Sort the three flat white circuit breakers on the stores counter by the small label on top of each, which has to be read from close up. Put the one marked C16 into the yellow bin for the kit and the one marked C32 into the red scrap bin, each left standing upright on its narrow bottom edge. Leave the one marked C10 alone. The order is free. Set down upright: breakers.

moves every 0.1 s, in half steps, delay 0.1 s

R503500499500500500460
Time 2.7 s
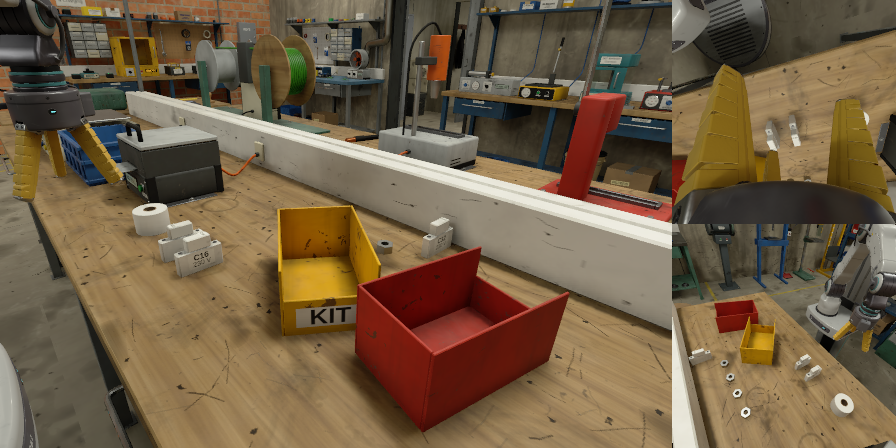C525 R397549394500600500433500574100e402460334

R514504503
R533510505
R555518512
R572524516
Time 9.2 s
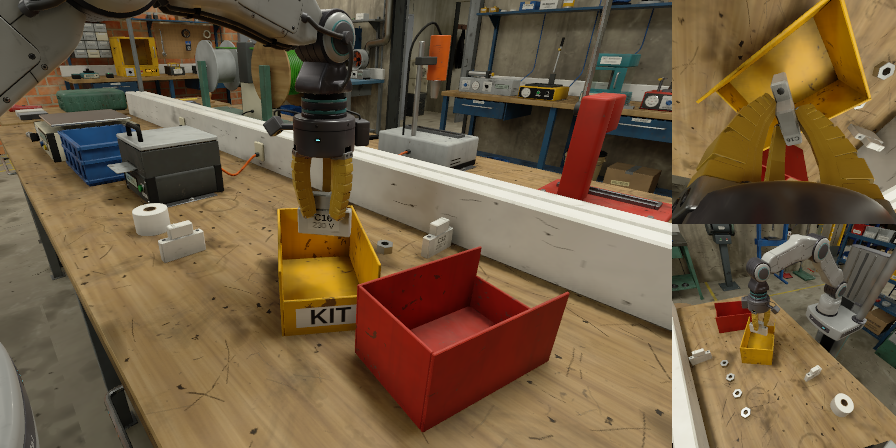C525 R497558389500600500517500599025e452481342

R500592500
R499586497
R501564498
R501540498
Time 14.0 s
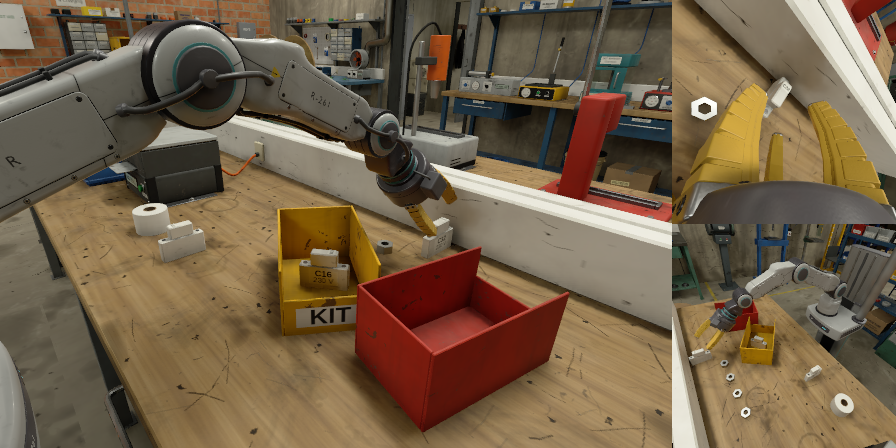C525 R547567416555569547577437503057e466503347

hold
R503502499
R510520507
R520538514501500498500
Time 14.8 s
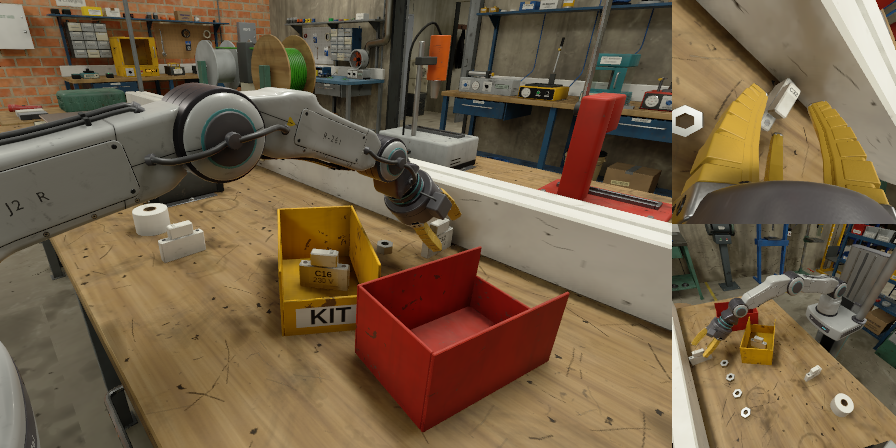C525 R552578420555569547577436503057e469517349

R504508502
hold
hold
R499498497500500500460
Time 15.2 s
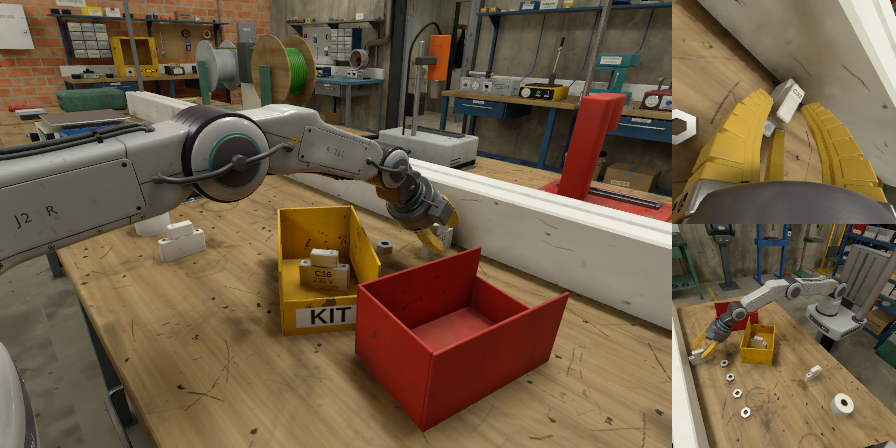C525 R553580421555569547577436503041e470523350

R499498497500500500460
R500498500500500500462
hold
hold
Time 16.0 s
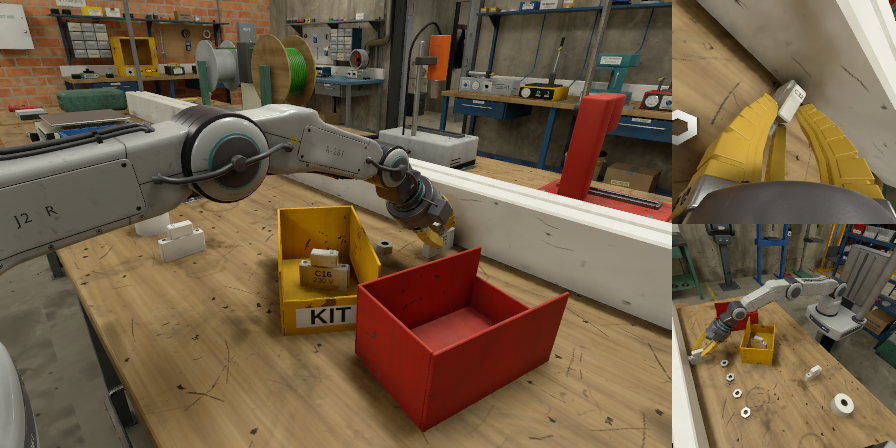C525 R553579421555569547577436503025e470523350

hold
R502500496
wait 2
R497480492
R493454483
R490426470502504501500
R486418457503508504500
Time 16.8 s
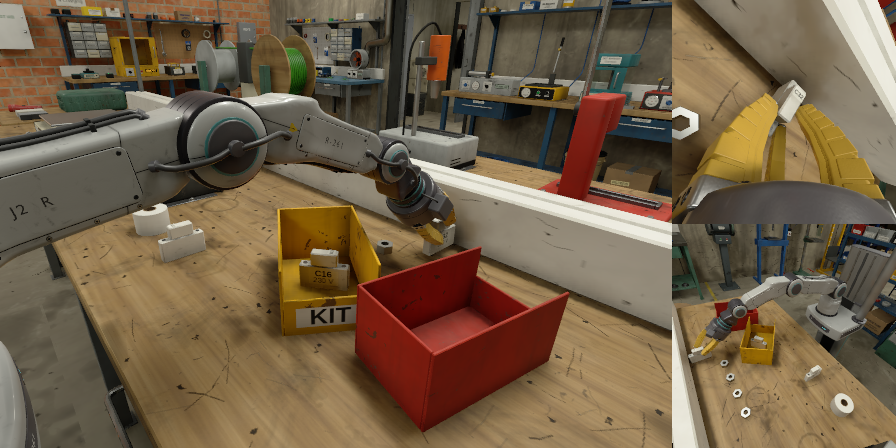C525 R552575420555569547577436503025e469517349

R487418442503510504500
R489426429504510502500
R492436418502512501500
R496446411501512503500
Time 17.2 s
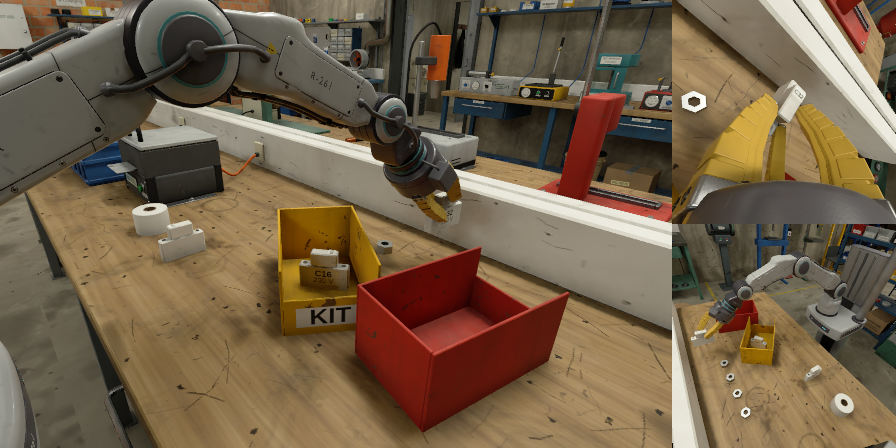C525 R549559408557569545578437496025e465496342

R498456405499512502500
R498464401500512500500
R500470397500514500500
R503476396497514501500
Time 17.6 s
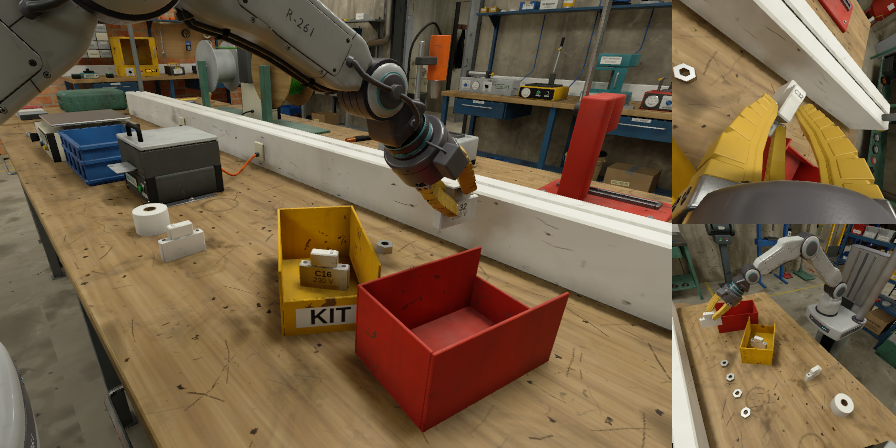C525 R548548386561568539577438488025e459478328

R503482396497514501500
R503488396498514499500
R501498400496514498500
R501512409496512500500
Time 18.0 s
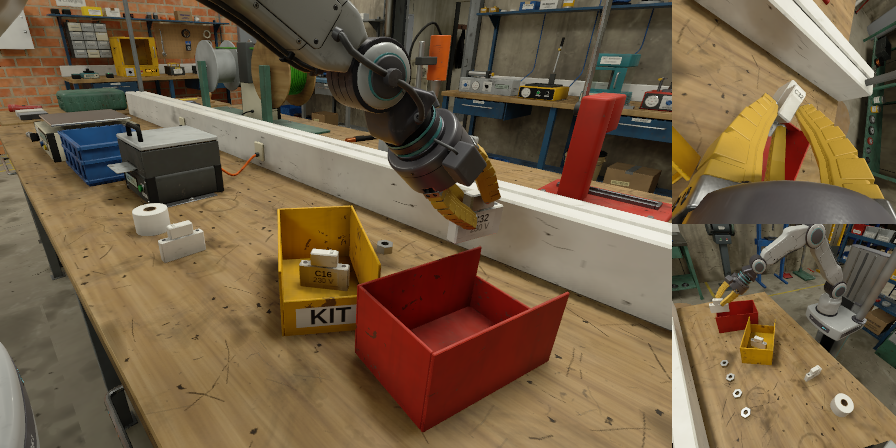C525 R548545367565569533576437482025e456472321

R501526436497510501500
R503532463500506500500
R504524484500504500500
hold
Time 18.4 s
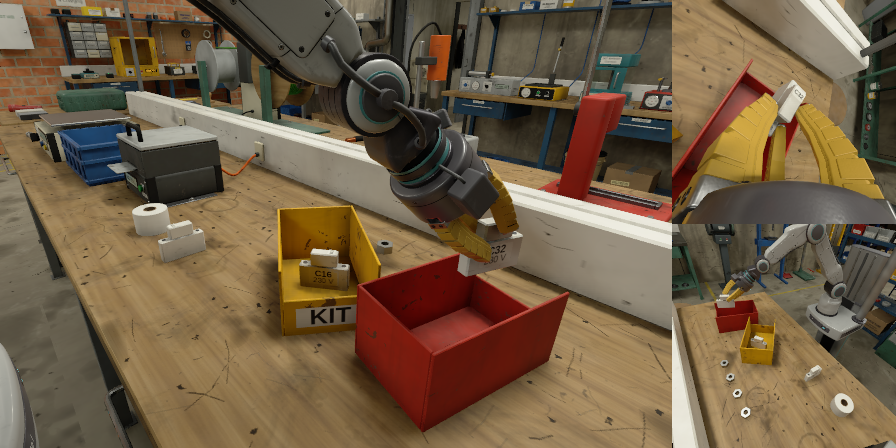C525 R548550354567569527574437477025e456470316

hold
hold
R500500500
hold
hold
R499500502
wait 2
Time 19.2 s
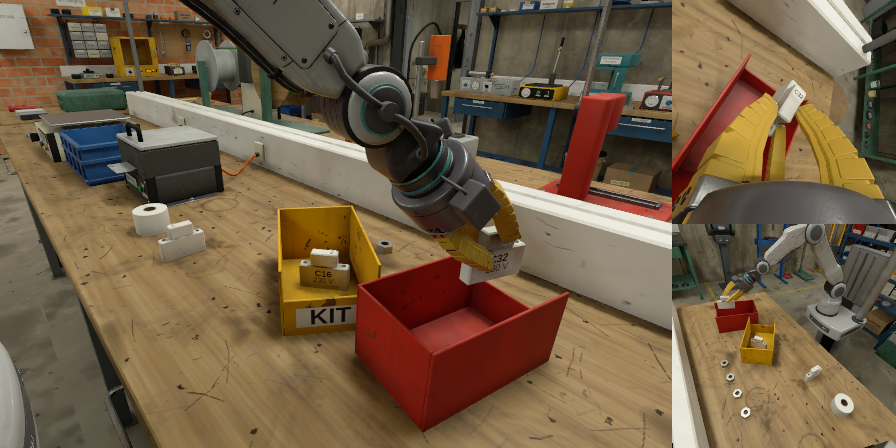C525 R548551353567569527574437477025e457471316

hold
R498524499
R498548499
R500560500
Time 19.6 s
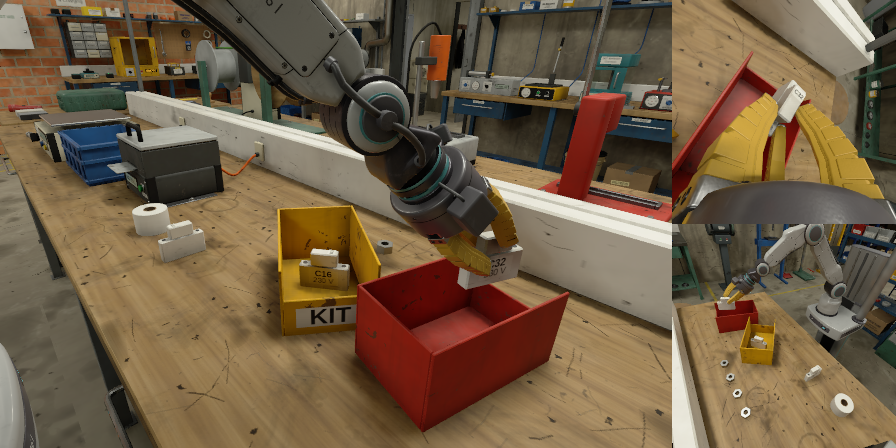C525 R548554353567569527574437477025e458471316

R500556500
R500556500
R500554500
R498556499
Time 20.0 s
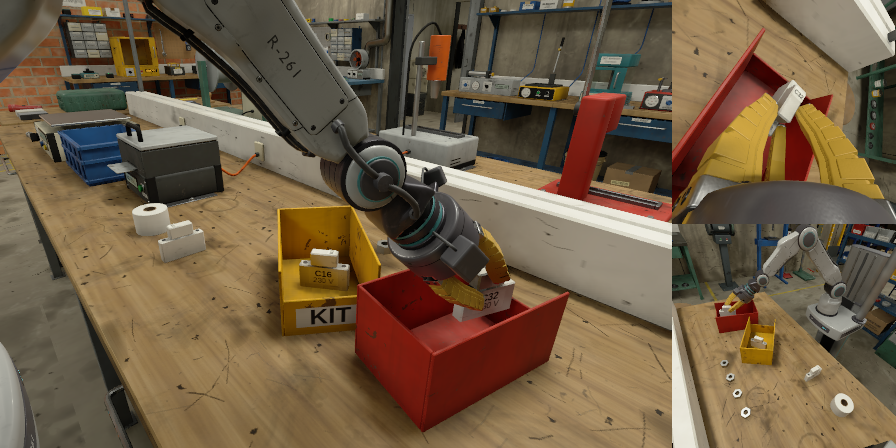C525 R548567353567569527574437477025e463477319

R498554499
R500542500
R500528500
R500516500
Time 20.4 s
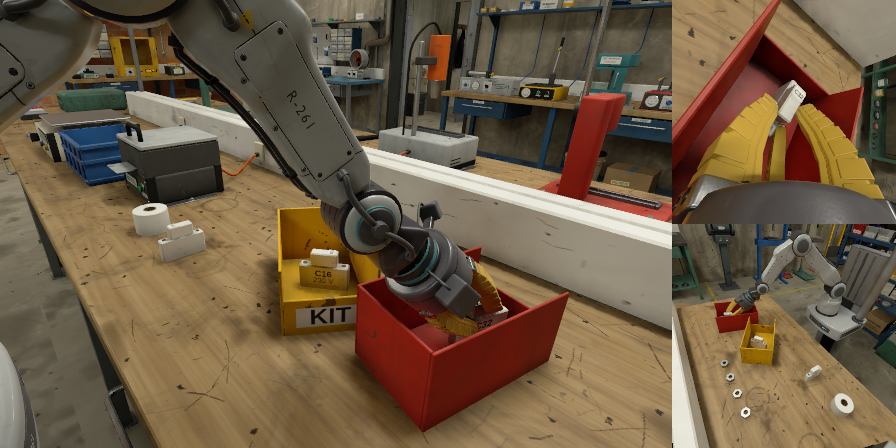C525 R548577353567569527574437477025e468483321

R498508499
hold
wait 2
R501504498500500500531
hold
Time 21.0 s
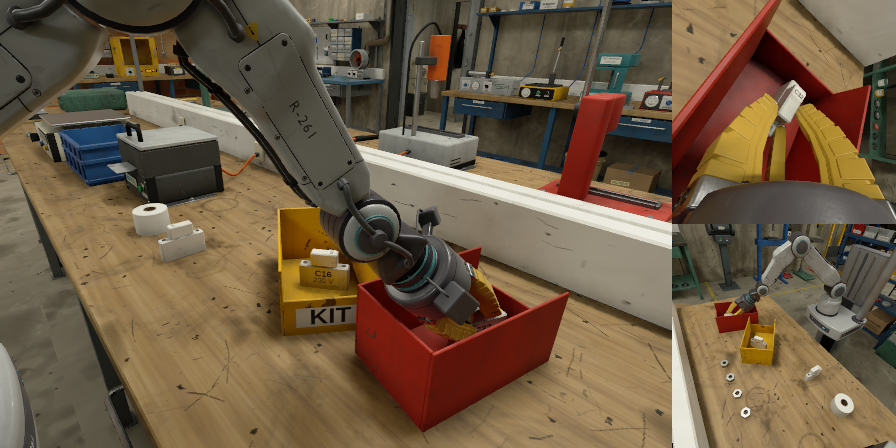C525 R548578353567569527574437477025e469484321

hold
hold
hold
hold
hold
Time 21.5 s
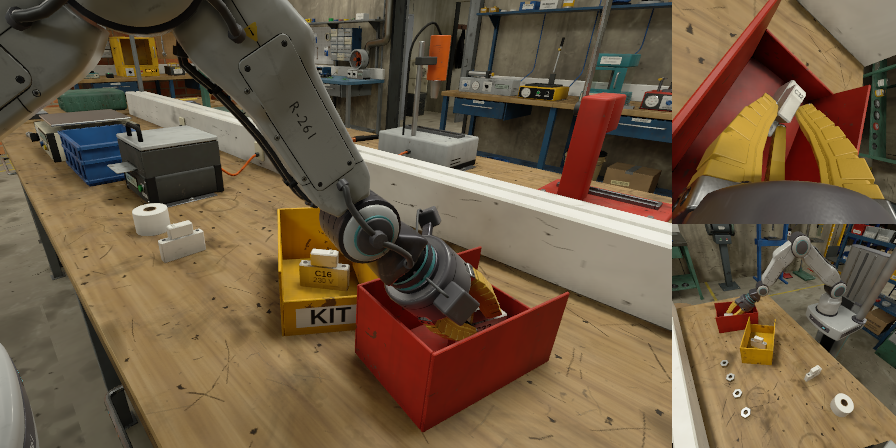C525 R548579353567569527574437477027e469485321

R500502500
hold
hold
hold
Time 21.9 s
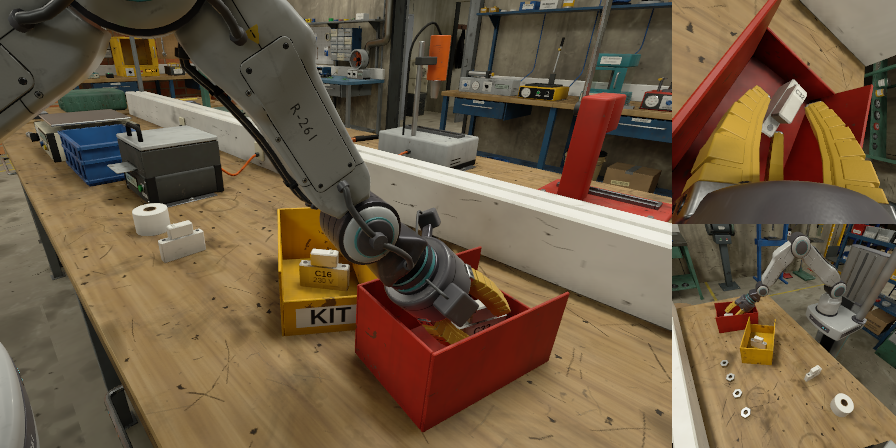C525 R548579353567569527574437477053e469485321

hold
R501486498
R501464498
R498438499
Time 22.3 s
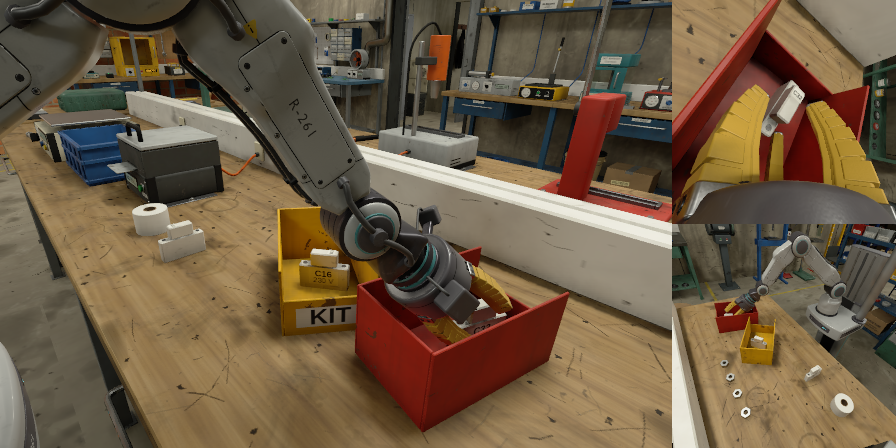C525 R548577353567569527574437477053e469484321

R498416499
R495402497
R487396494
R480398490500500500540
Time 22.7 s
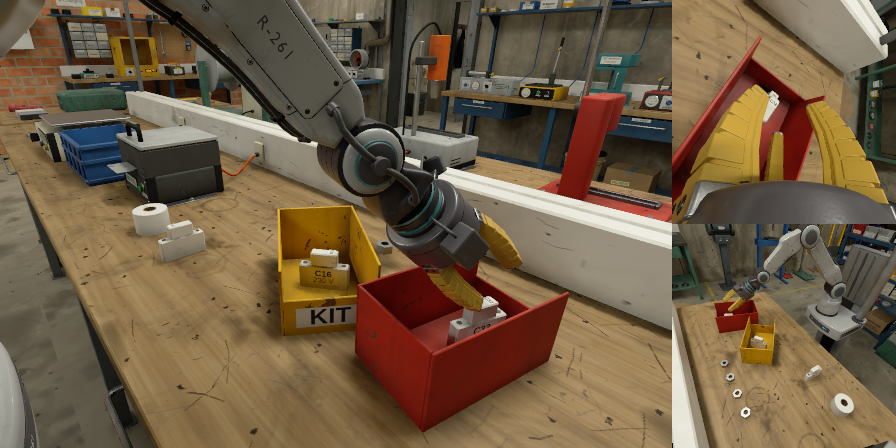C525 R547559353567569527574437477053e461475318

R474404489500500500540
R476420490499500502540
R481440493499500502540
R489464495500500500540
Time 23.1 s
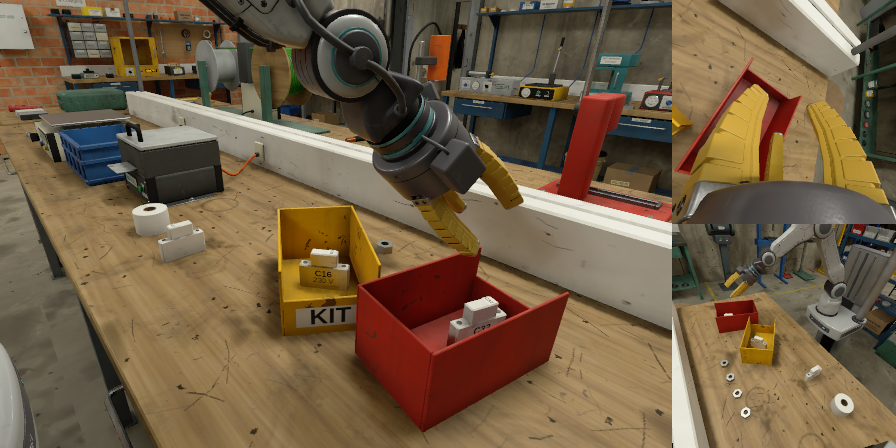C525 R542540351567569527574437477058e449464313

R496484498500500500538
hold
hold
hold
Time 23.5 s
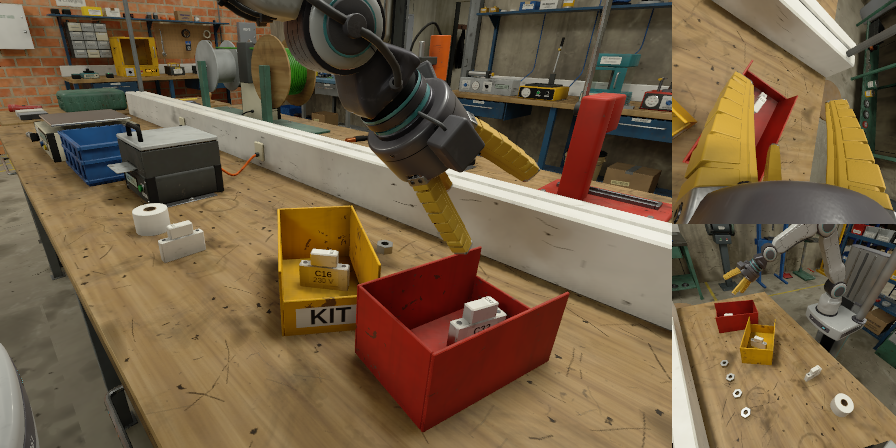C525 R541536350567569527574437477091e446462312

hold
hold
hold
hold
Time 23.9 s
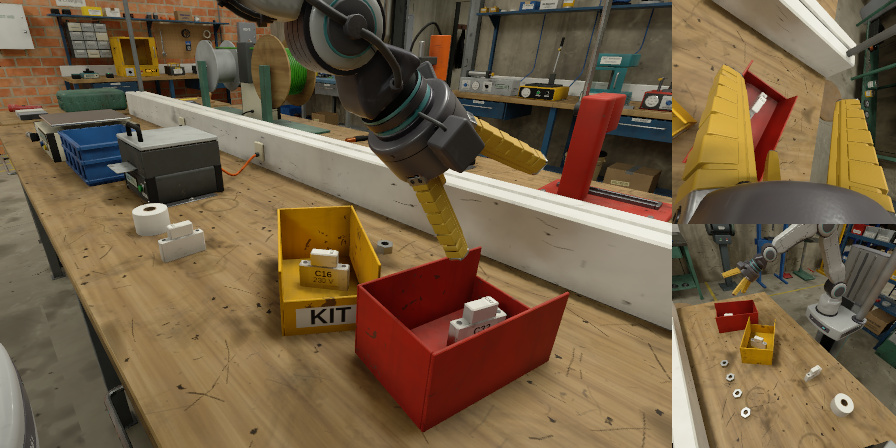C525 R541536350567569527574437477100e446462312

hold
hold
hold
hold
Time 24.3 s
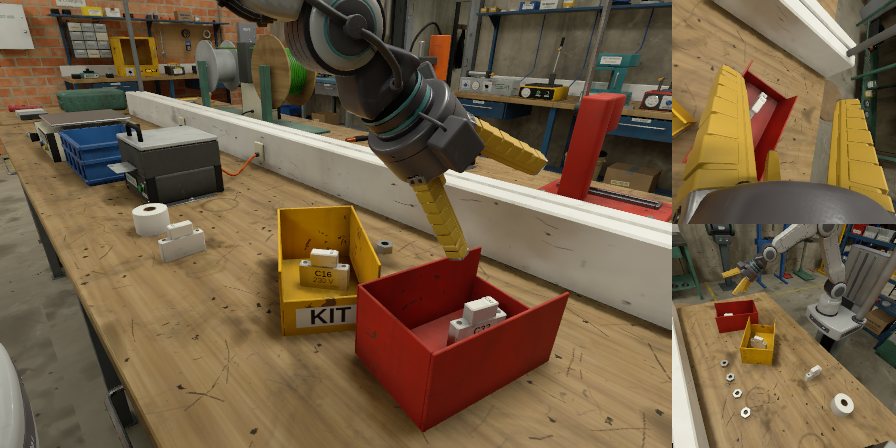C525 R541536350567569527574437477100e446462312

hold
hold
hold
hold
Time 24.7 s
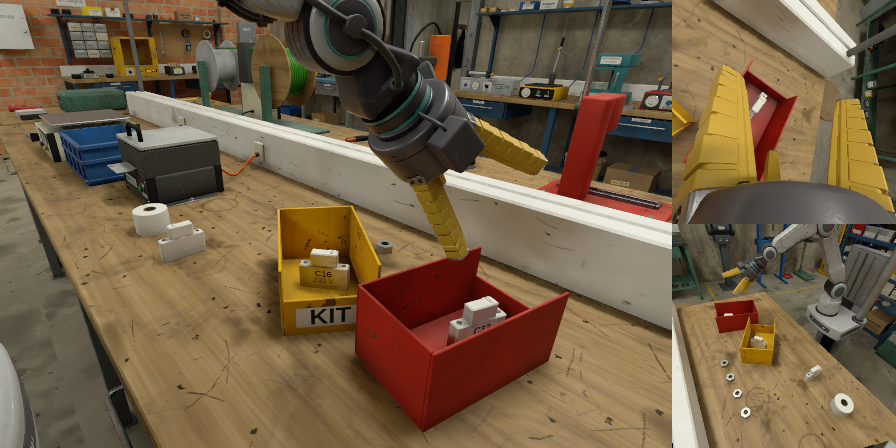C525 R541536350567569527574437477100e446462312

done
